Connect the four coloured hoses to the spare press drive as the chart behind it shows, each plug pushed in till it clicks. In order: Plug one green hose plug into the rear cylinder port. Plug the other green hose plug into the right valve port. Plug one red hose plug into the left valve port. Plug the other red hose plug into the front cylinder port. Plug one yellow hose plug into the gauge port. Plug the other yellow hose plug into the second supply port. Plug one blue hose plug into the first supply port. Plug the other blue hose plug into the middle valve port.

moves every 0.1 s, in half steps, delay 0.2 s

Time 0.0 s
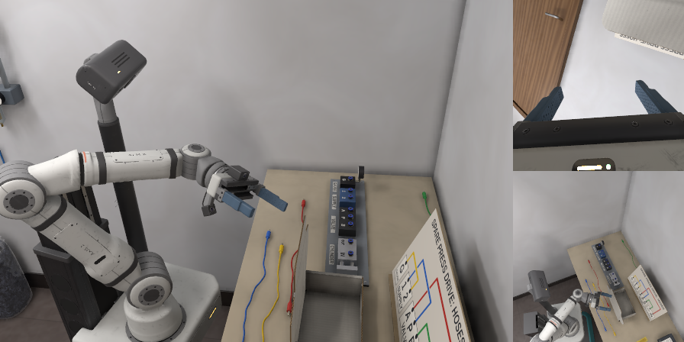C533 R502650449573512433557543569110e375633450

hold
B500500502
B500500506
B500500513
B500500522
B500500530
B500500539
R500500502 B500499547
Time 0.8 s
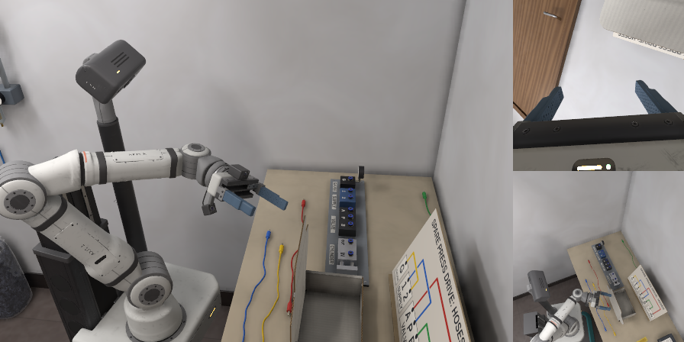C533 R502650451574512434556543571110e376633449

B500499555
B500499563
B501498570
B501498578
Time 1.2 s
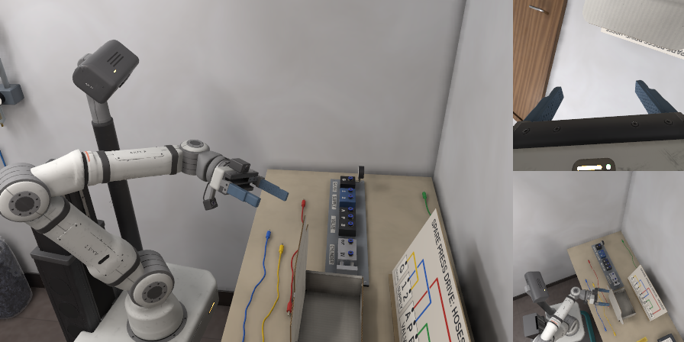C533 R504650461580512441549543576110e379633446

B500497584
R500500502 B500497590
B500497597
B500496603
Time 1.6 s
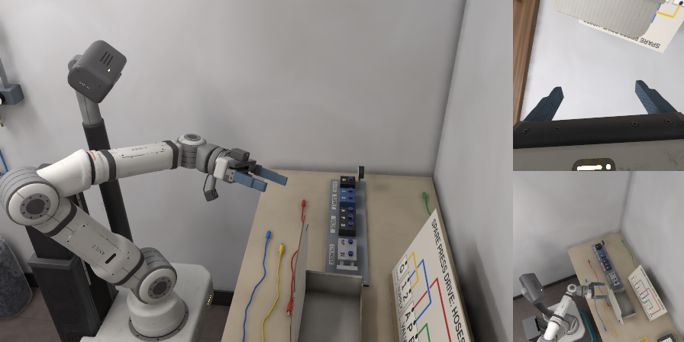C533 R506650476588512455537543582110e384633443

B500495607
R498500500500498500500 B502496610
B500493613
B500492618
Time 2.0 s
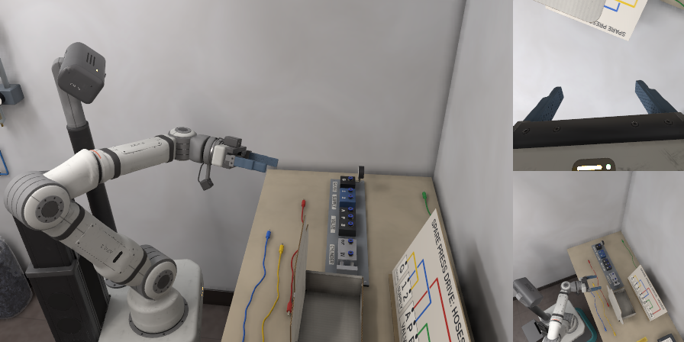C533 R503650499596512475518543588110e392633439

B501494621
B499489620
B498490620
B501492620
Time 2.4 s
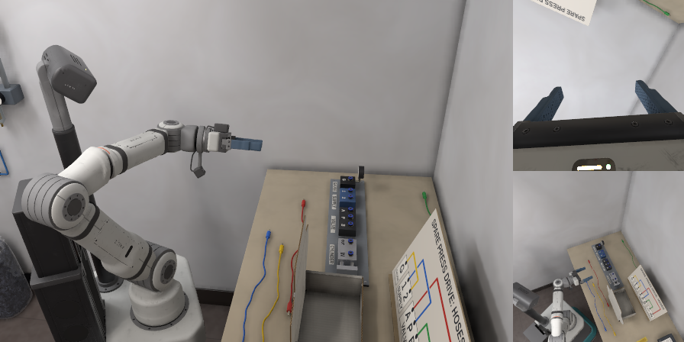C533 R495650523599512500495544590110e402633437

B498486615
B499488613
B499489614
R501500502 B496483605
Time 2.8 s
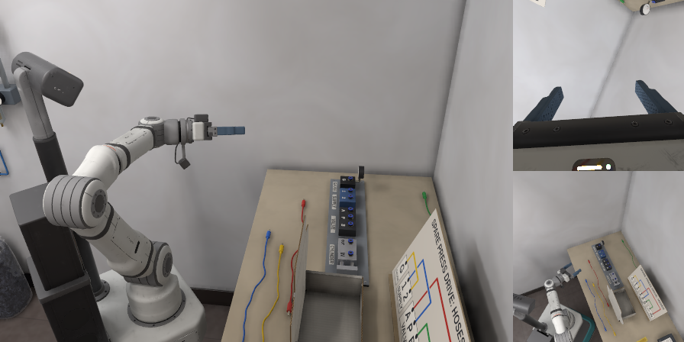C533 R479649544596511527471543586110e412633439

B499488597
B500488596
B499484593
B502487594
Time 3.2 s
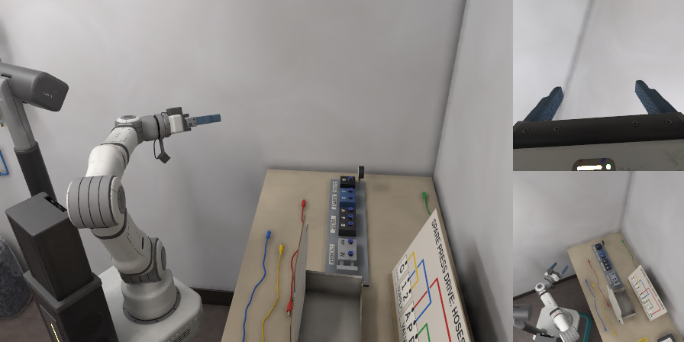C533 R457651563585512551450544574110e421633440

B502484592
B501482587
B504484584
R496504509 B503481579
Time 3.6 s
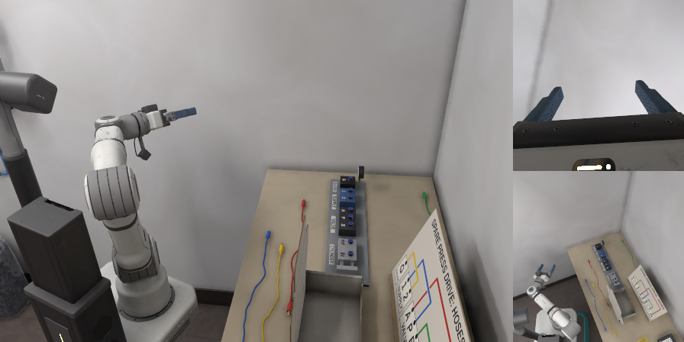C533 R438649569573512567435543563110e427633444

B503480574
B505480572
B504478564
R506498496 B504478561
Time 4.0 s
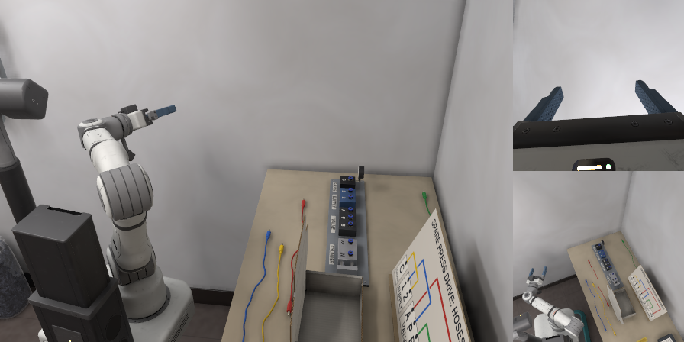C533 R419650574560512579425544550110e431633448

B504477557
B504476549
B503476541
B503475537
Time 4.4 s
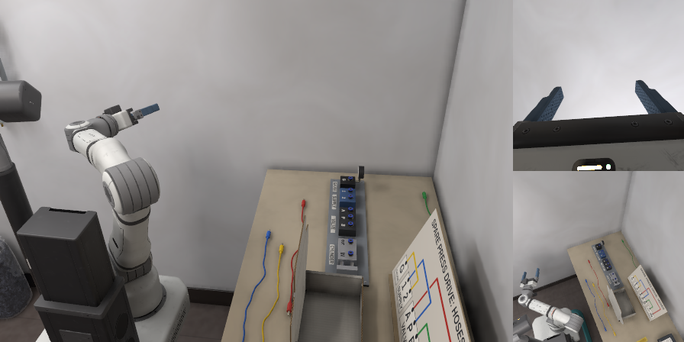C533 R408650575551512585420543541110e433633451

R502498498500502500500 B502475527
R502500500
hold
hold
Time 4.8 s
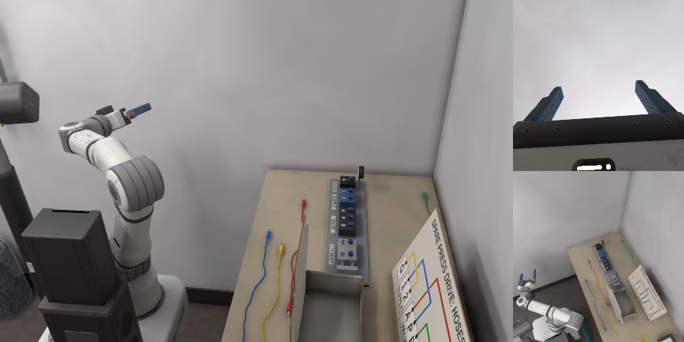C533 R403650576546512588418543537110e434633453

hold
hold
hold
B501500500
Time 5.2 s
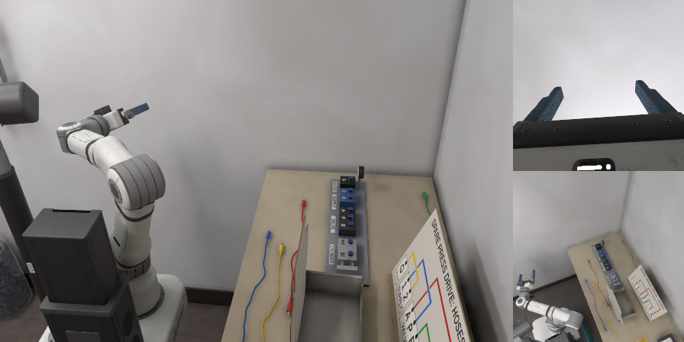C533 R402650576545512588418543537110e435633453

B505500497
B514500494
B524499489
B534500488
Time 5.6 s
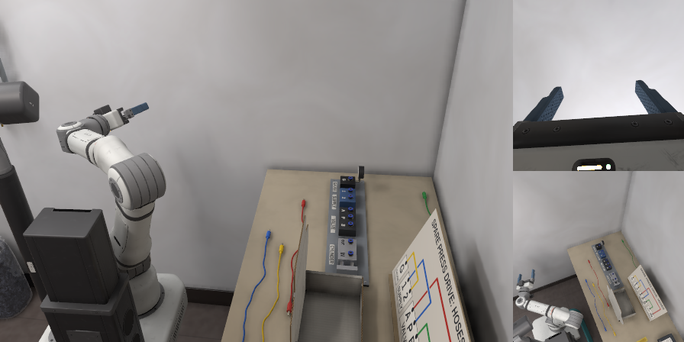C533 R402650577546512588418543537110e435633456

B543501485
B549501482
B553501478
B555500474
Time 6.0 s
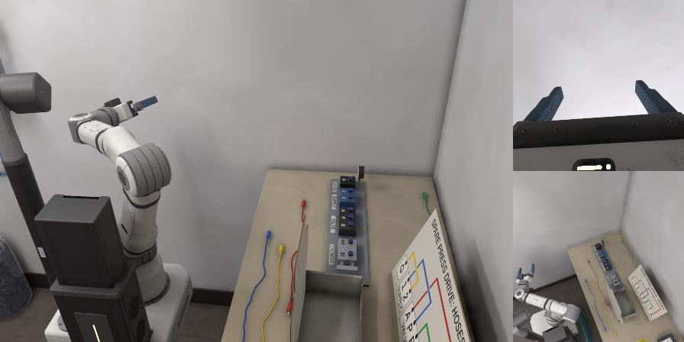C533 R408650593548512587419543539110e437633473

B556500473
B553500474
B548500475
B541500477
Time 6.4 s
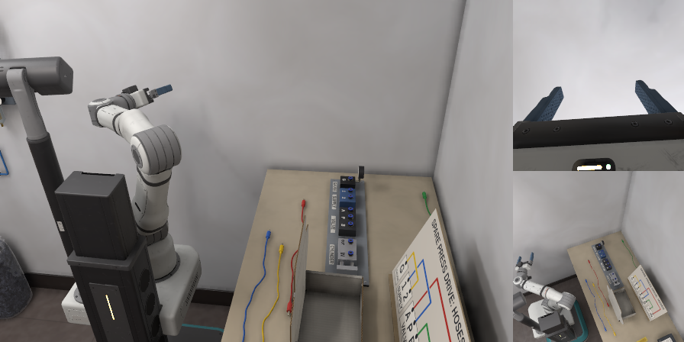C533 R417650616553512584421543543110e439633494

B532500481
B522500485
B511499490
B503499492
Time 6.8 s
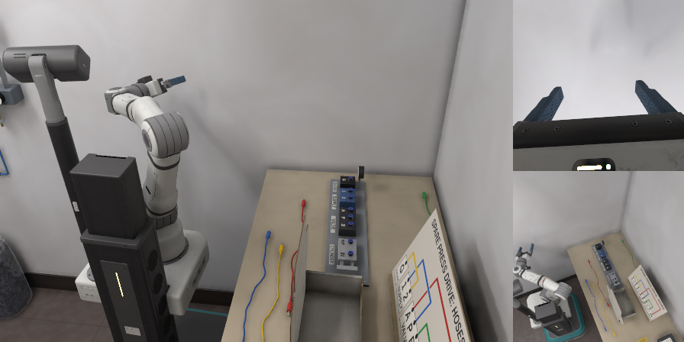C533 R424650632556512582423543547110e441633506

B500499488
B500499480
B500499471
R500500500 B499499461
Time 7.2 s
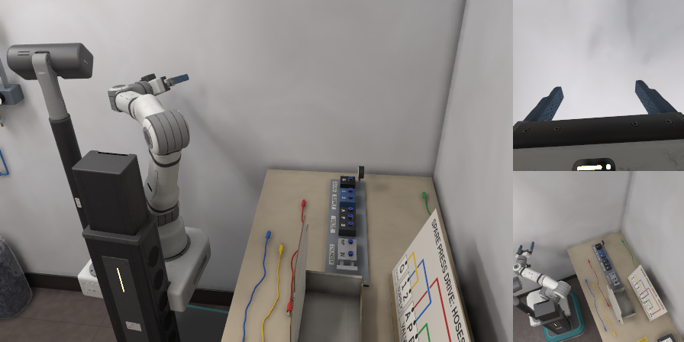C533 R426650633558512581424543548110e441633507

B499500451
R502500500 B499500441
R502500500 B500500431
B500501422
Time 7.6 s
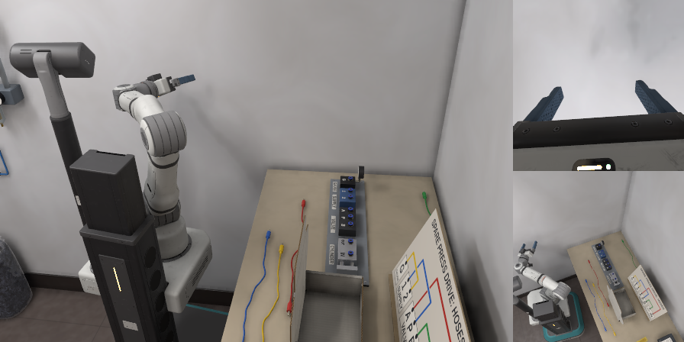C533 R434650631564512576428543554110e438633504

B500501415
B500502407
R502500499 B500503400
B499504394
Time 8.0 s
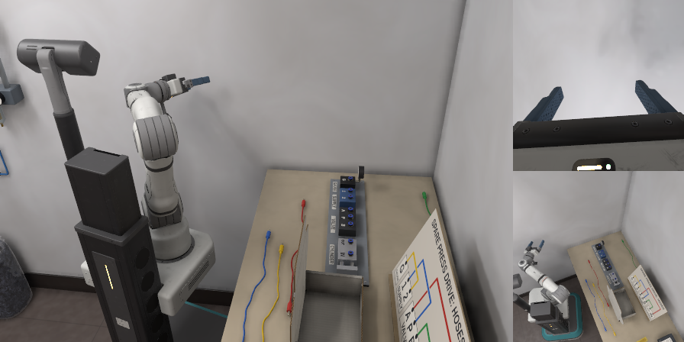C533 R450650626575512565437543565110e433633499

B499504388
B499504383
B499506381
R496500500500502500500 B500506380
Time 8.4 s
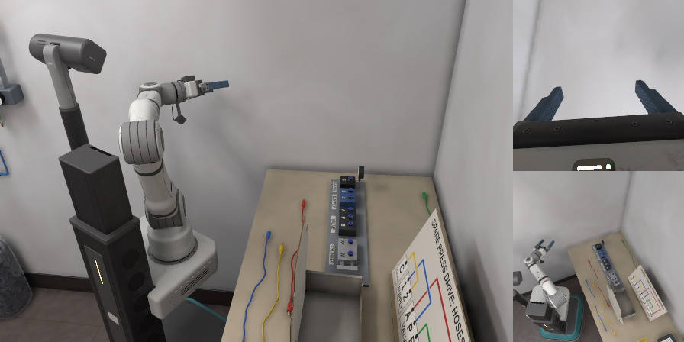C533 R470650615587512547453543577110e425633494

B501506378
R503500500 B499511383
B500509384
B500510385
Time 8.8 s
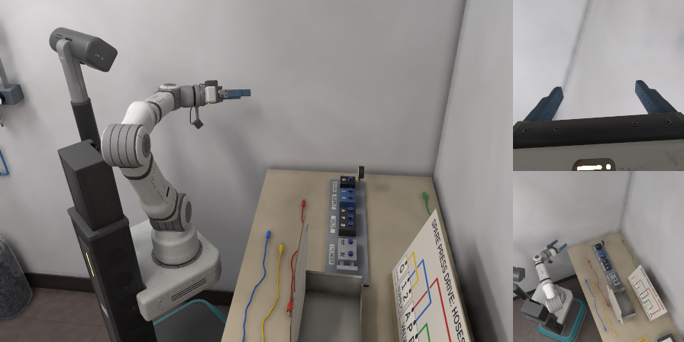C533 R488650597597512522474543586110e415633492

B497515395
B501509408
R514504492 B502511411
B500514417
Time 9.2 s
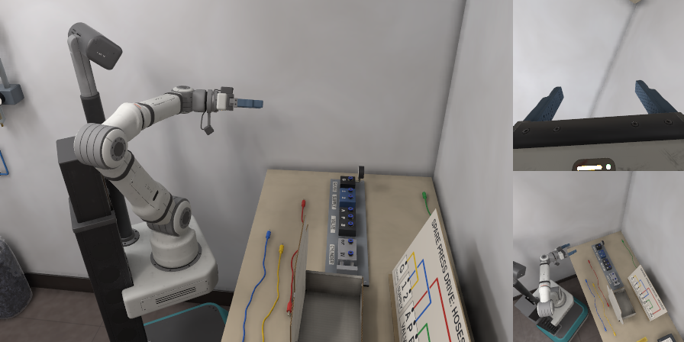C533 R501650572599512495499544590110e403633491

B502511420
B500515425
B500515438
B502513445
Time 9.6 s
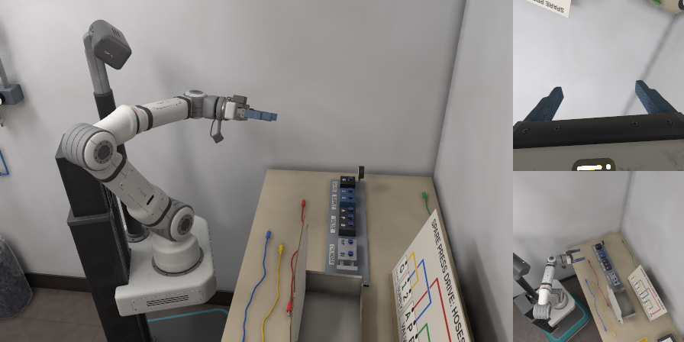C533 R508650551596512475518543588110e394633494

R505502497500498500500 B502515452
R494498509 B503515460
B504515465
B504516472
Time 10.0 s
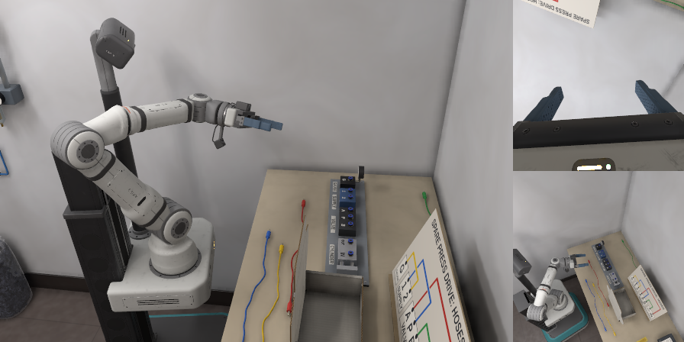C533 R508650540592512463528544585110e389633495

B504516479
hold
hold
R500500502
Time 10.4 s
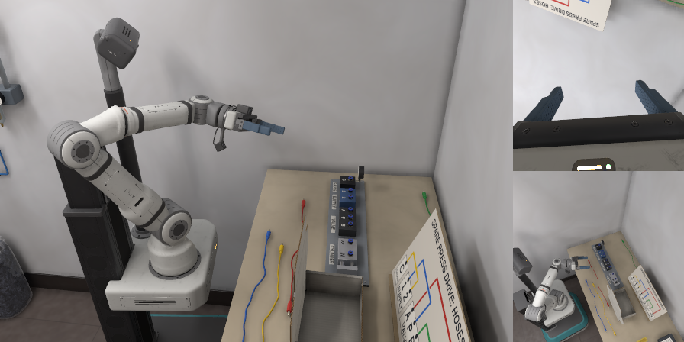C533 R509650534590512459533543584110e387633496

hold
hold
hold
hold
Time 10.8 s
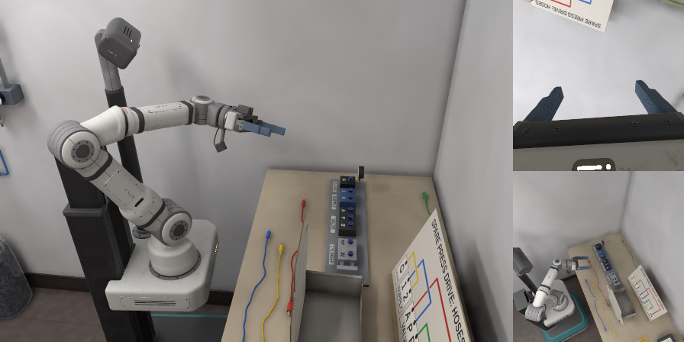C533 R509650534590512458533543584110e388633496

hold
hold
R515504508516500498460 B500500500
R530508516535502495460
R541512524547504494460
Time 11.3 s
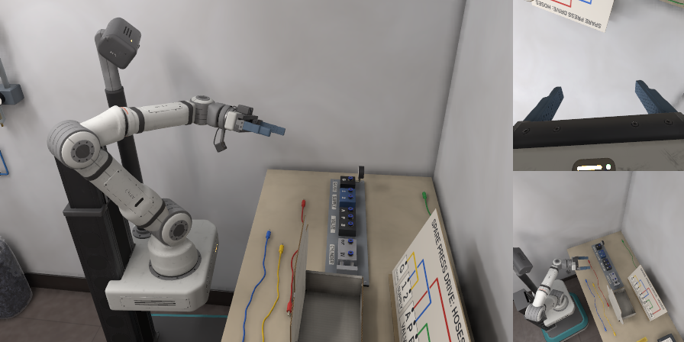C533 R510650534590513459533539586110e388632497

R549516527555506493460
R556518530566508491460
R560520532572510490460
R562522533576512490460
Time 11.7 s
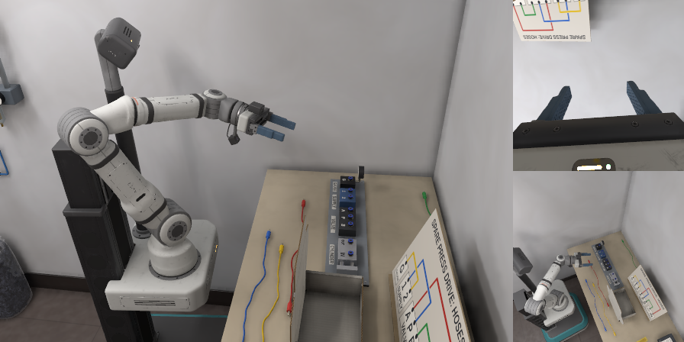C533 R520653540589524462539501592075e394627507

R562522533578514492461
R560522530578516492500
R559522528576518492500
R557524526576520492500
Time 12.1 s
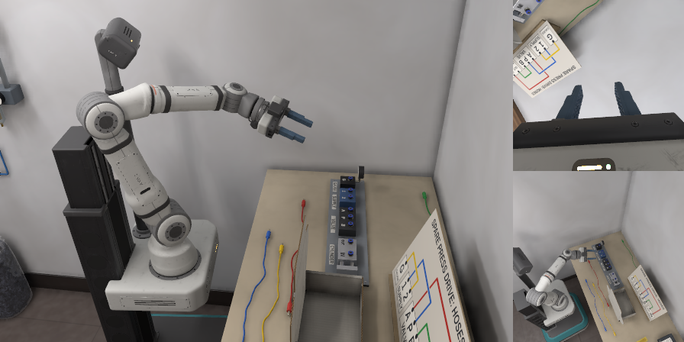C533 R533658547588538471546449573039e403623517

R557524524575520494500
R558526522575522496500
R556526520577522498500
R554528517577524500500
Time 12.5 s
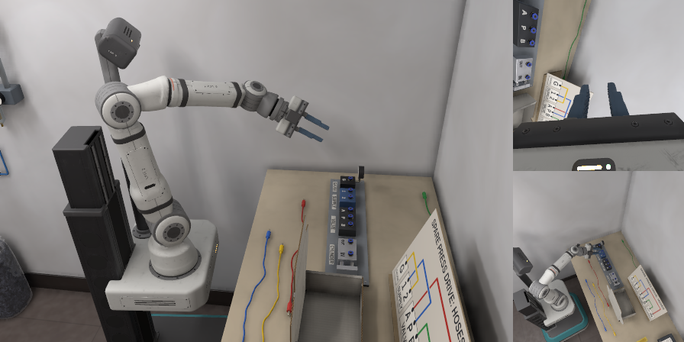C533 R546664552586547482551418527027e412620524

R550526515575526500500
R550528515574526502500
R551528513574526504500
R549528509572528508500
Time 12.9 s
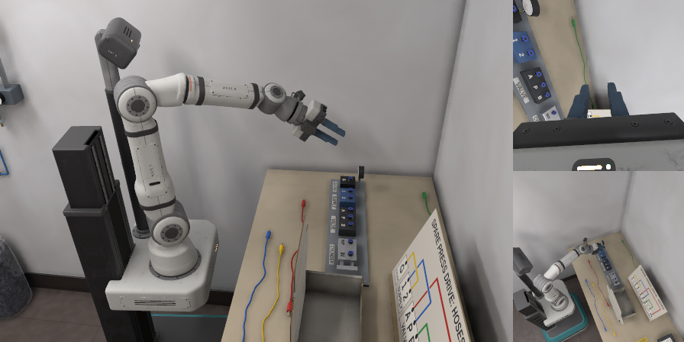C533 R557670556584555495551419470027e422619529

R549530509571528510500
R549530509571530512500
R549532509571532516500
R549530511570532520500
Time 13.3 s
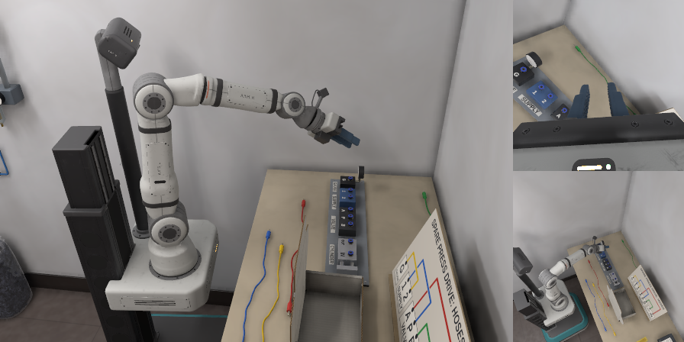C533 R568676558580560508544452424027e433620532

R549530511570534522500
R549532509567536523500
R549534511565536525500
R549534511565536527500
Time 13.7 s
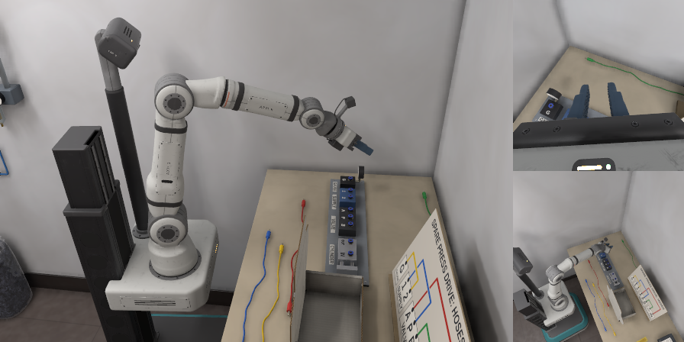C533 R579683560574565521524503403027e447622533

R549534509563538529500
R549536509560538532500
R549538511560538534500
R549540509558540534500
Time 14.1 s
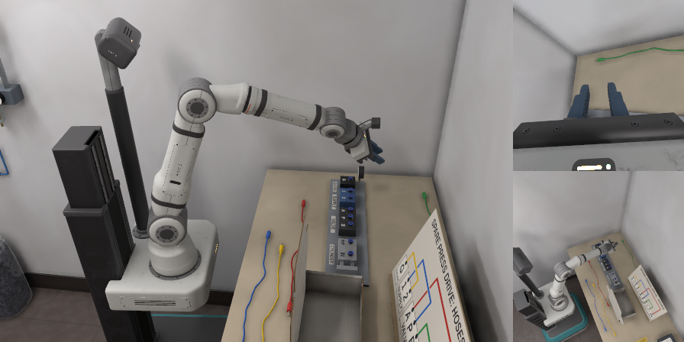C533 R589691562566568532492549413027e461626534

R549540509556542536500
R549542511555542540500
R549544509555542540500
R549544509553542541500
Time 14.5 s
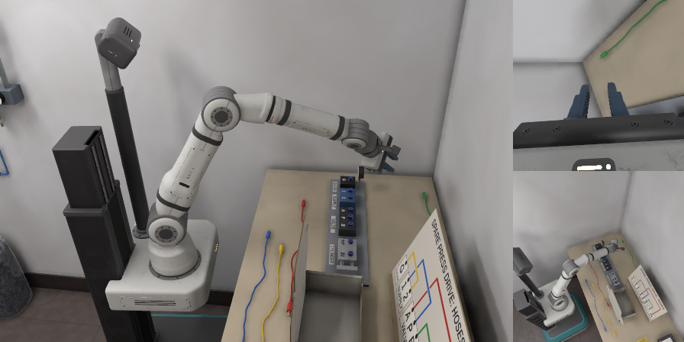C533 R600699564558570542452571448027e476634533

R549544509551542543500
R549546509548542545500
R549548509548542547500
R549548511546542547500
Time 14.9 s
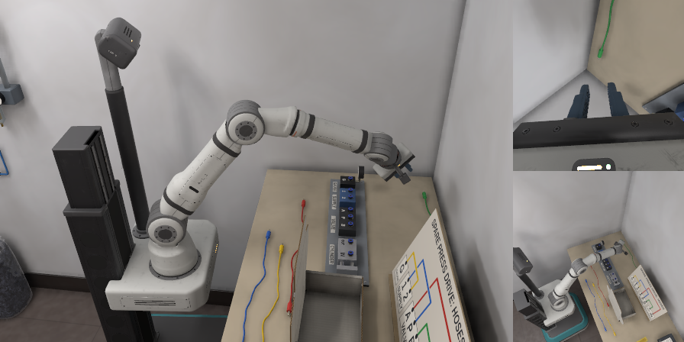C533 R611709566550570551421561494027e491644532

R547546510542540548500
R543542508536538545500
R538538505533534541500
R532532504527528536500
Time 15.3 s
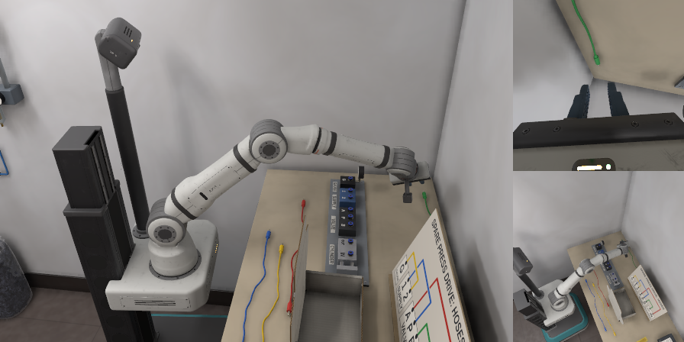C533 R621719568541569559409525534027e505659531

R526524503520522529500
R514514502510512515500
R504502501503504505500
R500498500
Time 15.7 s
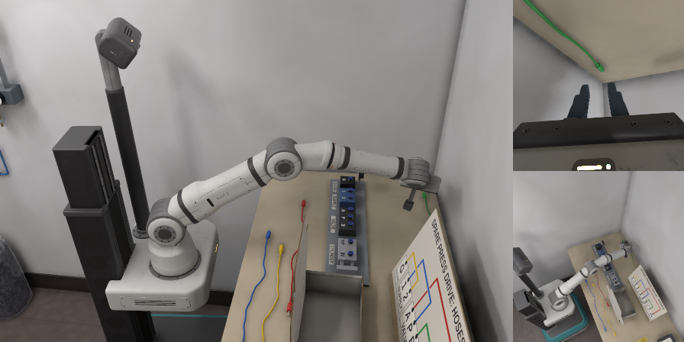C533 R626725569537568563413500550027e512670531

hold
hold
hold
R498498502
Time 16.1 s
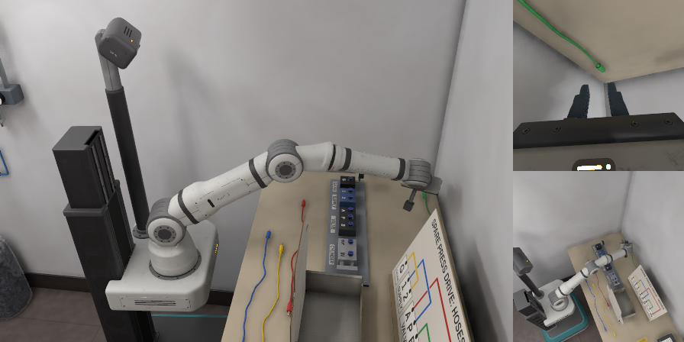C533 R626725569537568563414500550027e513671531

R498498502
hold
R500498500
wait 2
R509516519
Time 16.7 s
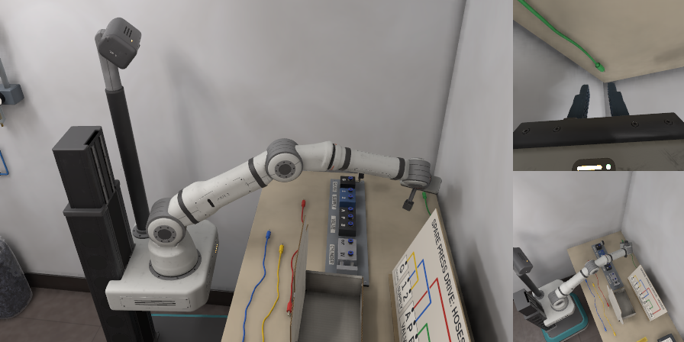C533 R626724569537568563413500550027e512670531

R519534539
R524546550
R522544547
R517542537
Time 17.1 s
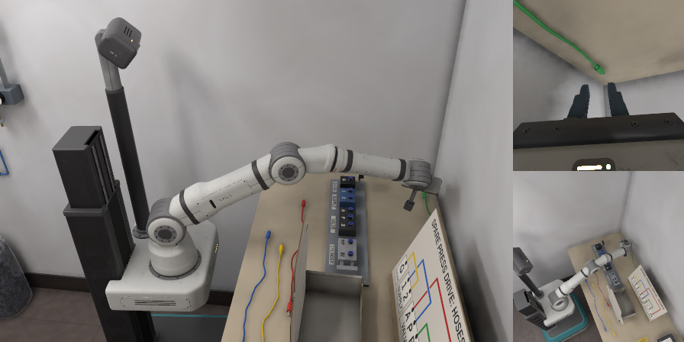C533 R629730576536568563413500550027e516677534

R515540526
R508530517
R505522511
R501512504
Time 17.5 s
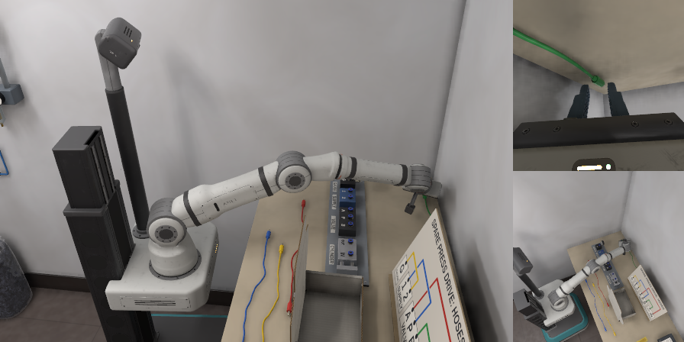C533 R632739582537568563413500550027e519685537

R502504500
hold
hold
hold
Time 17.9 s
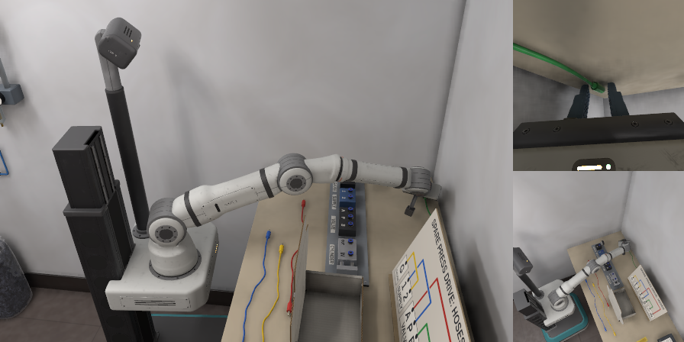C533 R633740583537568563413500550027e519687538

R500500500
R500502500
hold
R498502500
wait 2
R500502500500500500473
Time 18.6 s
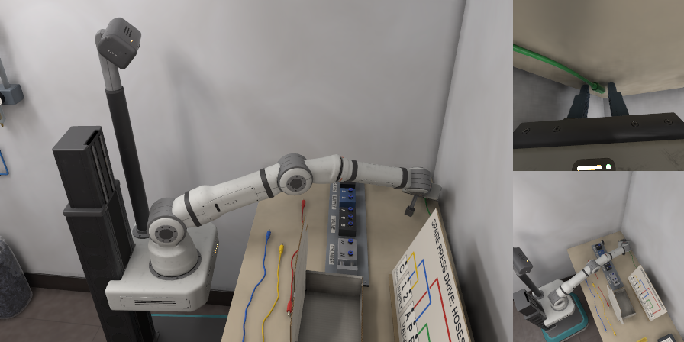C533 R633741583537568563414500550027e519686538

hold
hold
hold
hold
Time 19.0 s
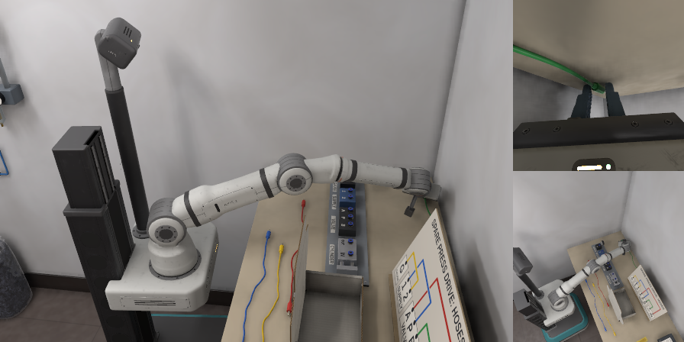C533 R633741583537568563414500550012e519686538

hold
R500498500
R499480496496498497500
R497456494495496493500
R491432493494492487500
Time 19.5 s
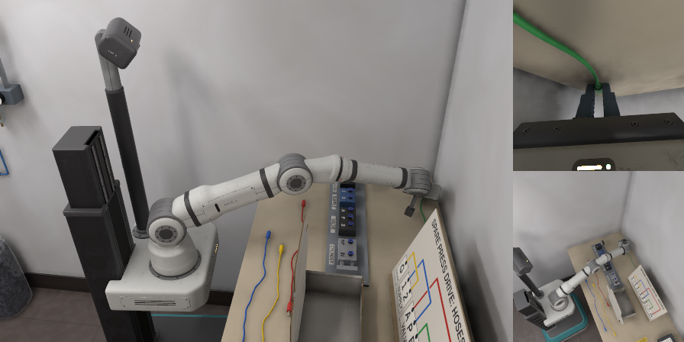C533 R633740583537568563413501550011e519686538

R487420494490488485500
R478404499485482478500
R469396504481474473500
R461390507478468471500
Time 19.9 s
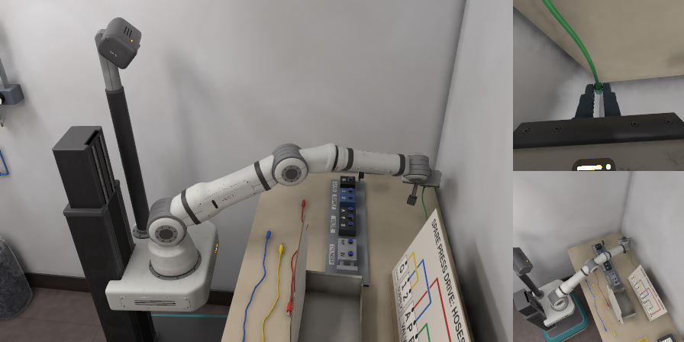C533 R630723582540568561410515541013e514674537

R459390507476466468500
R456390508476464468500
R458394508476464468500
R462402509474464468500
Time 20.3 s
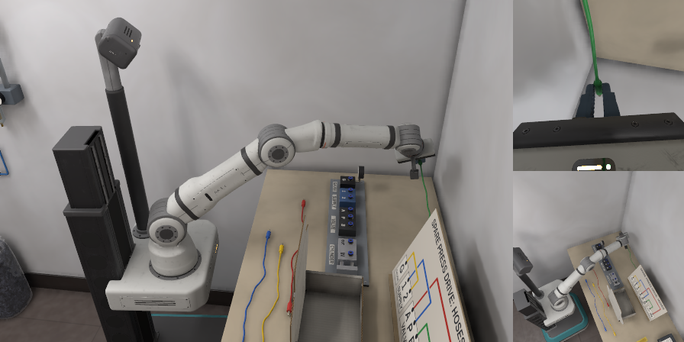C533 R621700583541569560410541514011e505659538

R464408509472464468500
R466416510472466470500
R470422510472466470500
R474428511470466470500
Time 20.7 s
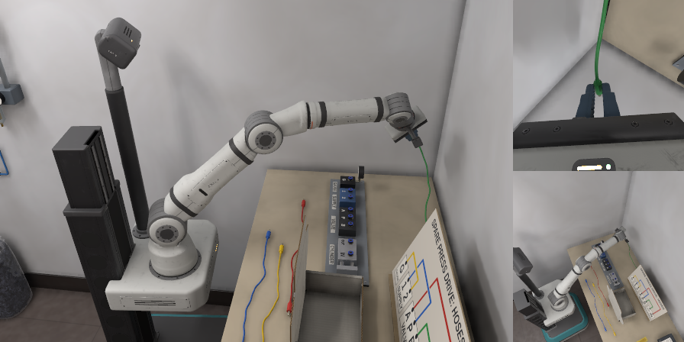C533 R614680585542571557423561481011e497651539

R476432511470464472500
R476438511469464474500
R479444509467466473500
R481450506467466473500
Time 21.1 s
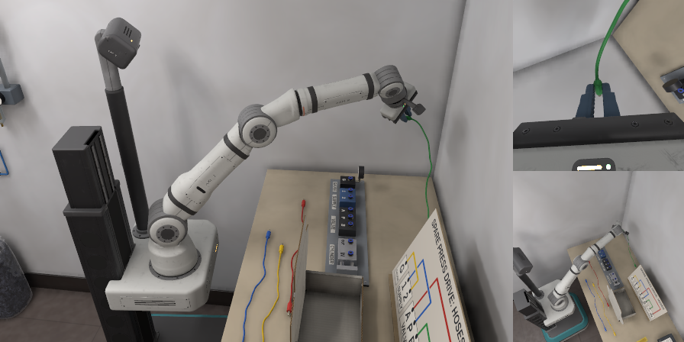C533 R608666587543574552446567449011e495648542

R484458502467466475500
R486466498467464475500
R485470494465464477500
R485474488465466477500
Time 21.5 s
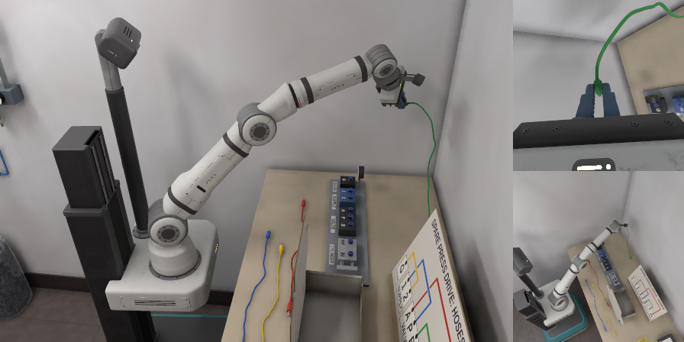C533 R605656587546577544475559423011e494648544

R490482485464466479500
R490486483462466481500
R493490479462466483500
R491494477462464483500
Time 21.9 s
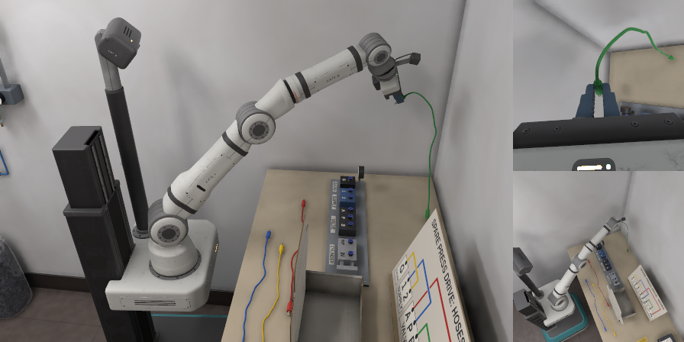C533 R602652584548580535505537407011e494648545

R492498473462464485500
R492500471461466487500
R496504471463466489500
R496504471467468491500
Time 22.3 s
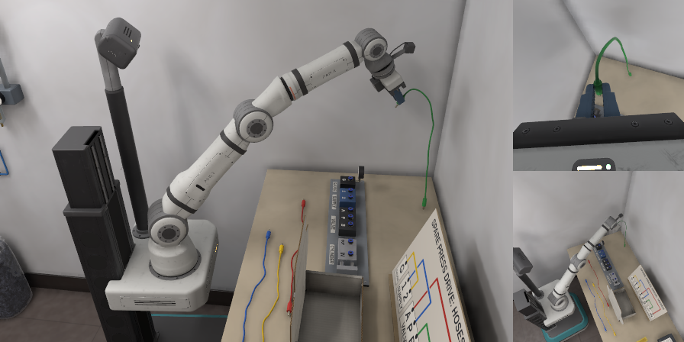C533 R601651579549583525533509406011e492646545

R496506473471472494500
R497506479476478495500
R496504483480484497500
R497502492488492498500
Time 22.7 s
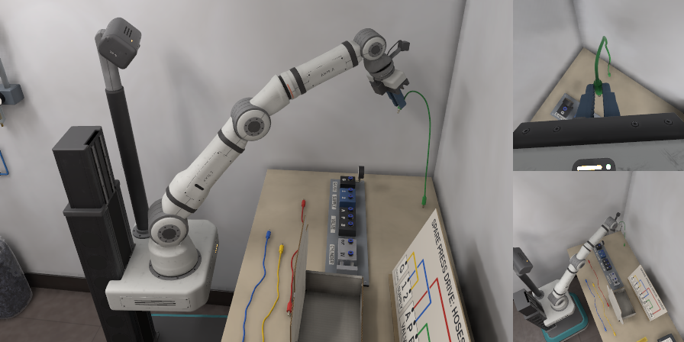C533 R600653573549585517552487415011e490644545

hold
R500498500
hold
hold
